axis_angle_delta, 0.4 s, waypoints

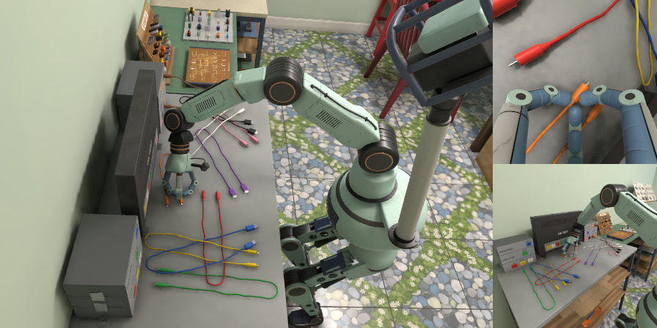R 557 46 6, -2 52 -85, 85 46 26, 12, tips 0 -13 133, 12 7 133, -12 7 133. Base. Camera 481 932 1123, -9 -68 -73, -100 4 9

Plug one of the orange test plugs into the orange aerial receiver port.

position: 0.0 0.0 -0.1; rotation: 0.68 -0.72 0.13 0.1; gripper: 0.6; thumb: 0.0 0.3 0.0; index: -0.1 -0.1 -0.1; middle: 0.6 -0.3 0.0
base: 0.0 0.0 0.0
